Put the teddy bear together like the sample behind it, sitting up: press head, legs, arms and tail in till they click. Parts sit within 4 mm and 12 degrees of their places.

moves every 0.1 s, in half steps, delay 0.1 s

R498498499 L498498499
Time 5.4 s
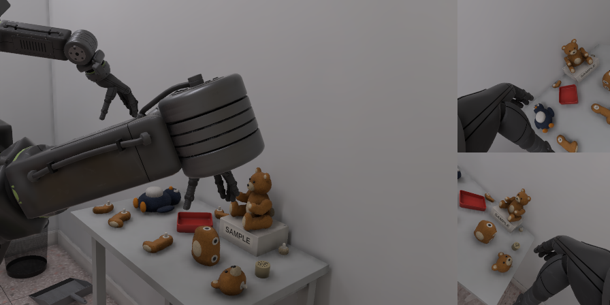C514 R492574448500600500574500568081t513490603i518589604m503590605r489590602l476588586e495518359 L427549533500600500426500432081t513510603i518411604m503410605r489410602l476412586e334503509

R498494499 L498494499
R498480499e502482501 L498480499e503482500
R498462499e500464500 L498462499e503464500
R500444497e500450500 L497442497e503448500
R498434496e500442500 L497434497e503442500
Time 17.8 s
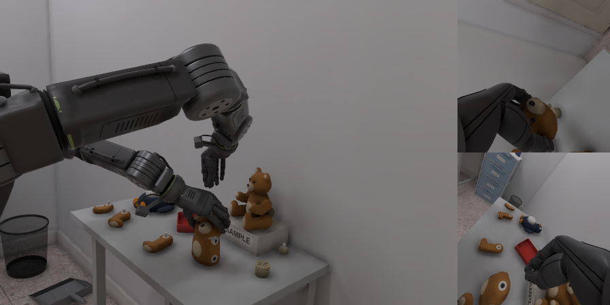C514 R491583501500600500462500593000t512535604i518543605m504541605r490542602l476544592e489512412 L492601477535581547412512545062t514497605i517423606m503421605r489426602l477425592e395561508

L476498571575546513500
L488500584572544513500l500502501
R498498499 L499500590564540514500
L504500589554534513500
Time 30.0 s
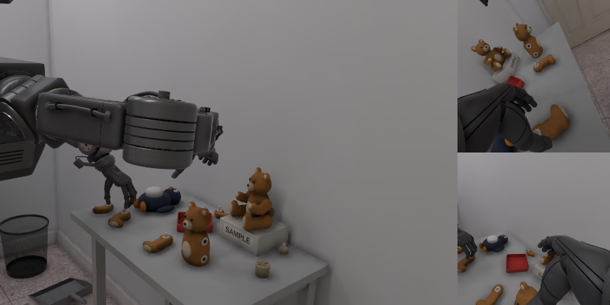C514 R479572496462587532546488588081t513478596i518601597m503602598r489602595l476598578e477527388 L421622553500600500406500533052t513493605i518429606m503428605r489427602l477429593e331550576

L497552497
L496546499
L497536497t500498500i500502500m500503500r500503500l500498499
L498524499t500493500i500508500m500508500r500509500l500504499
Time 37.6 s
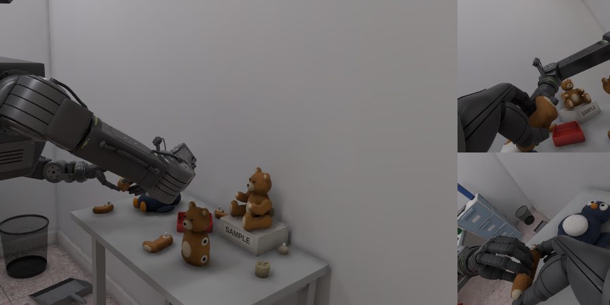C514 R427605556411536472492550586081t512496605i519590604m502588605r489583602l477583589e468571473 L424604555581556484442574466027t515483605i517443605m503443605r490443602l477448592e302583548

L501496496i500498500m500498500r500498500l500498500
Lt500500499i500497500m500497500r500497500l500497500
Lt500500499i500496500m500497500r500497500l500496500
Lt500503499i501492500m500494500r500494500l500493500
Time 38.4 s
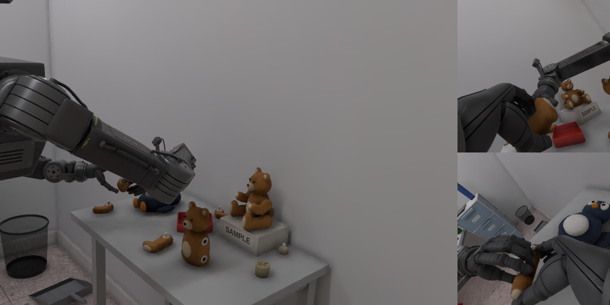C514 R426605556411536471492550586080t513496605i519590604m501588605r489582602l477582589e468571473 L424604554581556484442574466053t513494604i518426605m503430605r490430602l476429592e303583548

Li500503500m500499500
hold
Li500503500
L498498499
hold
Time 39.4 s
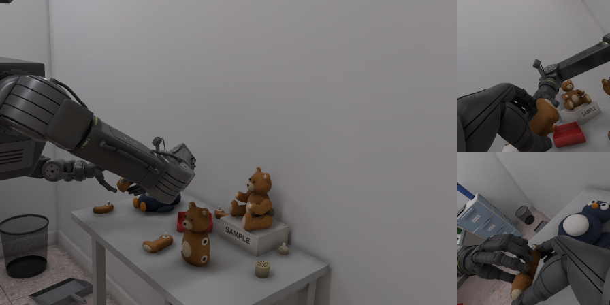C514 R426605556411536471492550586081t513496605i518590604m502588605r489582602l477582589e468571473 L422603555581556484442574466053t513493604i518429605m503428605r490428602l477426591e302582548

R510504472501504496500 L459452515485504503500
R518508453502506494500 L458442520476506507500
R530512426503510490500 L466438519467508509500
R536514403505512488500 L479440516460510511500
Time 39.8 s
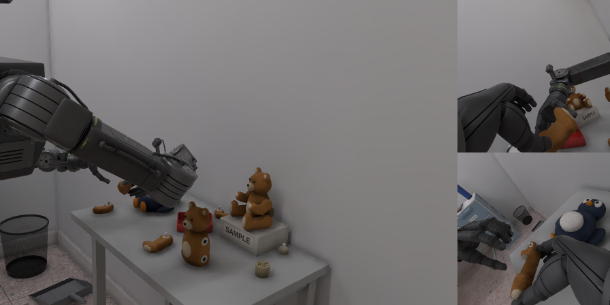C514 R428606552411538474496550587081t513496605i518590604m502588605r489582602l477582589e470571469 L416596557580556477440570461053t513493604i518429605m503428605r490428602l477426591e296574551

R541516384506514484500e554496368 L496450505455510514500
R544516371507516482500t500542498i496467504m505480500e551486353 L512460495452510517500
R545516361507518479500e544474342 L533474475450510523500
R543516354507518479500e534464336 L553486458450510526500
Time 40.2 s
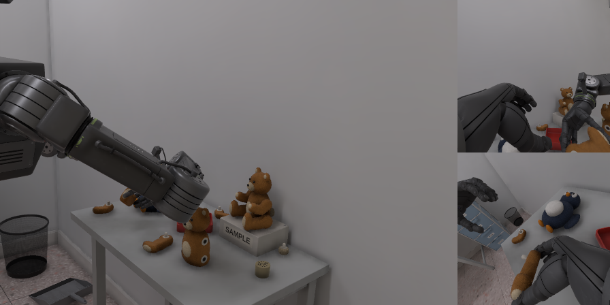C514 R435609534414547483508547588081t512496605i518590604m502588605r489582602l477582589e478572449 L416589558574554459433554449053t513493604i518429605m503428605r490428602l477426591e295562560

R539514351508520478500 L574504439452508527500
R538514350509522476500 L588522427457506527500t500502500i500497500m500498500r500498500l500500501
R539512348509524474500 L597536419464504525500t500508500i500492500m500492500r500492500l500496499
R539510348509524474500 L601546415471500523500t500513500i500487500m500487500r500487500l500491497
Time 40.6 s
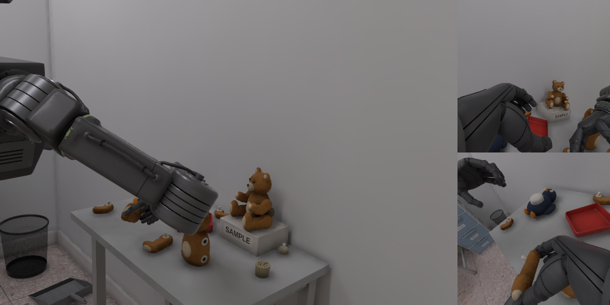C514 R442612512419558495524540588081t512496605i518590604m502588605r489582602l477582589e483565423 L427590548563551442424529442055t513494604i518427605m503427605r490427602l477425592e305567563

R541510355509524471500 L602556413476498519500t500513500i500488500m500487500l500489495
R542510367509526471500 L604562415480496518500r500492500
R544510383510526472500 L605566416486494514500
R546510400509524474500 L604570417489494514500
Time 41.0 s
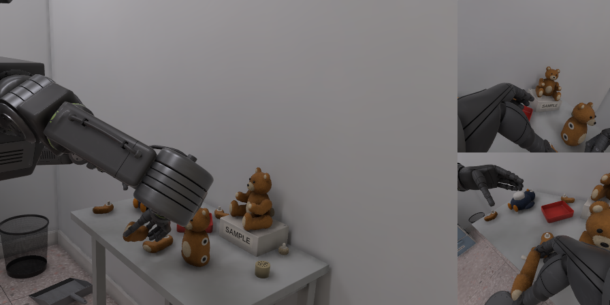C514 R450615490430571510543530585081t512496605i518590604m502588605r489582602l477582589e481550399 L443599535558549435422512439081t513508604i518413605m503413605r490413602l477414587e323585554

R545510423509520476500 L603572416493494512500
R544508440507516479500 L603574416494494511500
R540508458506514484500 L601574418496492507500e605538413
R538508469504512485500 L599572421498492506500e601528412
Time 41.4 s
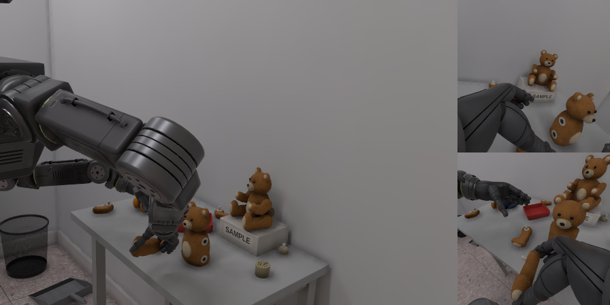C514 R458617478441578521555520581081t512496605i518590604m502588605r489582602l477582589e477537389 L460610522557549434423503436081t513509604i518413605m503413605r490412602l477414587e340596541

R537510476504512485500 L591568424499494504500
R540510483503512487500t502541499i496466504m505479500 L581564430500494503500
R541510487505512488500 L568554437
R545512493505512488500 L554546446t500494501i500502500m500503500r500502500l500502501e562496447
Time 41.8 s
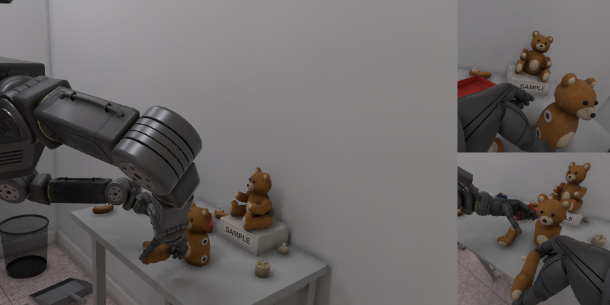C514 R465618475449582527562514577080t512495605i518589604m503587606r489582602l477582589e476533387 L475621510557550435425500434081t513509604i518413605m503413605r490412602l477414587e356599529

R552514496504512485500i496468503m505482500 L540536458500498500500t500489501i500508500m500508500r500508500l500506503e548492467
R560518503504512485500 L528526469t500486500i500512500m500512500r500512500l500508504e536492481
R575522510506514484500 L517516480t500489500i500511500m500512500r500511500l500504502e525492492
R587526514507516482500 L507508488t500490500i500512500m500512500r500511500l500506502e515494497
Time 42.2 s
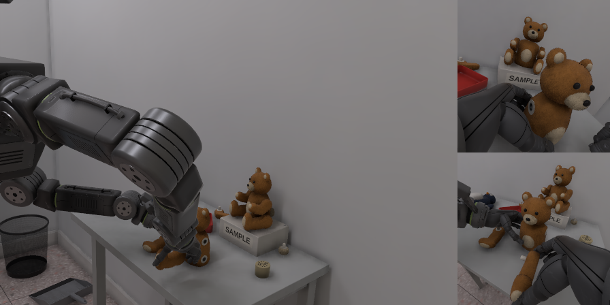C514 R474621474456584532568507573080t512494605i518588605m503586606r489582602l477582589e476534387 L482627503558550436426500433061t513496605i518423605m503422605r490422602l477420590e364599522

R593526519507516482500 L502504494t500491500i500504500m500501500r500506500l500507502
R592526521506514484500 Lt501472496i499511500m500504499
R576520521503512487500 Lt502456489i499519499m500508499
R559516517502510488500 Lt503453485i499524498m500512499
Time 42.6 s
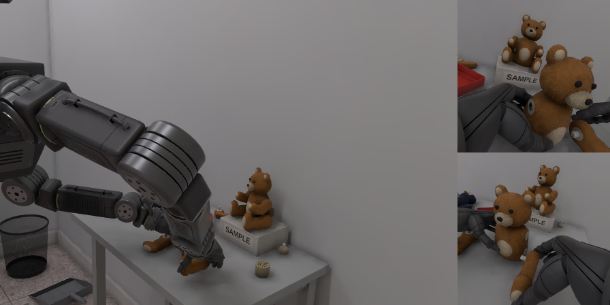C514 R489626477466586538574499568080t512494605i518588605m503586606r489582602l477582589e478538389 L483627502558550436426500433056t514493605i518425605m503425605r490429602l477427592e366598522

R534508512 Li499527496m500514498r500506499l500501500
Li499528496m500516498l500502500
Lr500507499
Lt501456484
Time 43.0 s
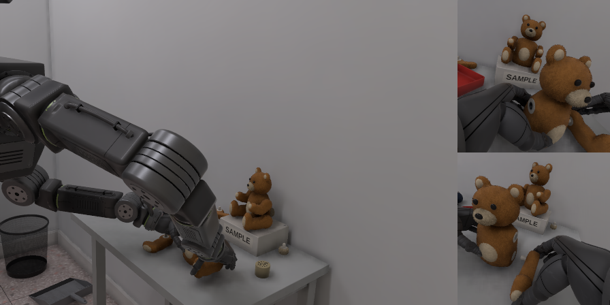C514 R495627479471587539576496565080t512494605i518588605m503586606r489582602l477582589e478542391 L483627502558550436426500433054t515491605i518425605m503424605r490430602l477429592e366598522

Lt501458485i499526496m501514498
Lt500461487i499524497m501513498r500505500
Lt500464490i499522498m501512499
Lt499465491i499521498m500511499r500504500
R496498502t503542499i495468503 Lt499466491
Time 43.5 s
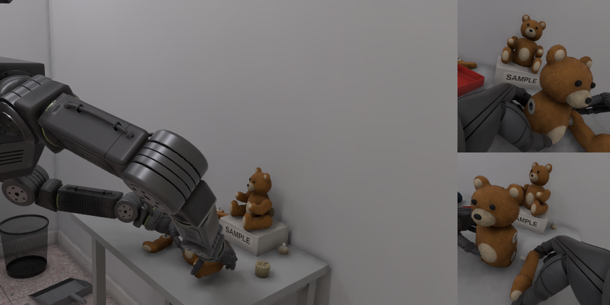C514 R495627479471587539576496565080t512494605i518588605m503586606r489582602l477582589e479542391 L483627502558550436426501433054t514492605i518425605m504425605r490431602l477429592e366598522

Li499520498
hold
R496500502 Lt500464490i499521498
Lt500463490i499522498m501512499
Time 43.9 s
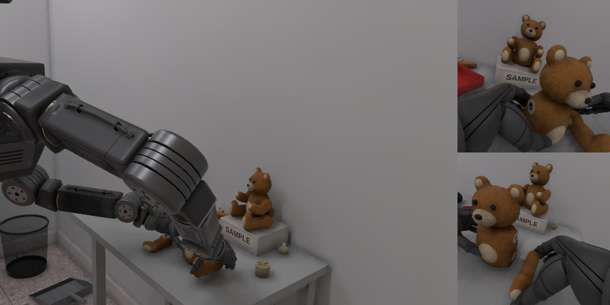C514 R495627480471587539576496565080t514494605i517588605m503586606r489582602l477582589e479542392 L483627502558550436426501433054t514492605i518425605m503425605r490431602l477429592e366598522

hold
hold
R497502503501498498500
R496508507501494496500t500542499
R495512512501492493500
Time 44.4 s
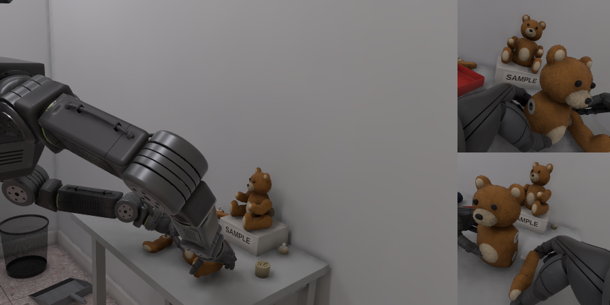C514 R495628480471587539576495565080t514494605i517588605m503586606r489582602l477582589e479542392 L483627502558550436426500433054t514492605i518425605m504425605r490431602l477429592e366598522

R493514515502490491500
R492510516
R489506514501496496500
R487500513t499542499
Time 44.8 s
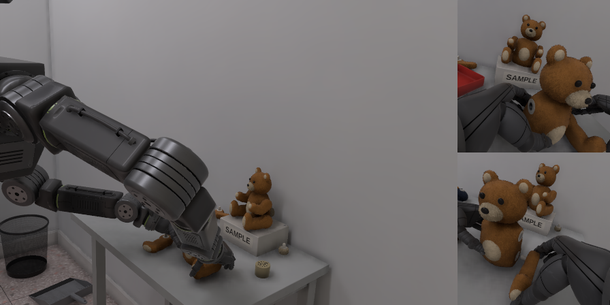C514 R494630482473588539572492569080t514494605i517588605m503586606r489582602l477582589e479545393 L483627502558550436426500433054t514492605i518425605m504425605r490431602l477429592e366598522

R486498514 Lt499463490r501505500
R486498514
R486498514 L498502499e504496508
R484498513 L500502497e506496508
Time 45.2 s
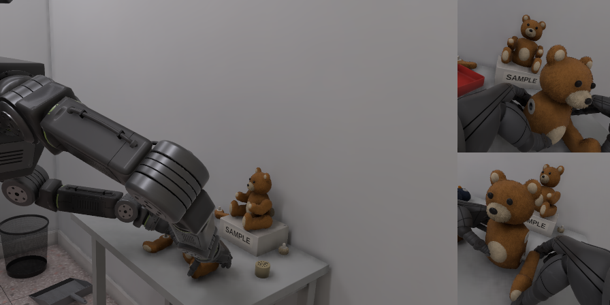C514 R492630484473588539572491569080t513494605i517588605m503586606r489582602l477582589e479546394 L483627502558550436426500433054t514492605i518425605m504425605r490431602l477429592e366598522

R484498513 L502502494e509494508
R483498514 L505502491e512494505
R482500516 L507502488e514492501
R482500516 L509504486t500462489m500512498e516492500
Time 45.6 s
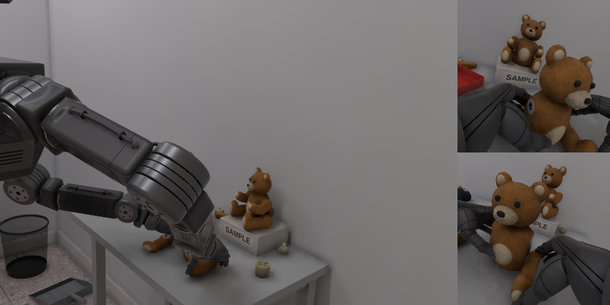C514 R491630486474588539572491568081t512494605i515588604m502587605r489582602l477582589e479547395 L483627502558550436426500433055t513492605i518425605m504425605r490430602l477429592e366597523

R483502514t502541499i499468503m507480500 L509504486t500461488i500523497e516492500
Rt505549497i502475504m502484500 Lt504460488i500523498r500505500e513494500
R490502510 L505504488t504457486i500524497m500513498r501506500
R496502502 L501504493t504456485i499524497e505496507
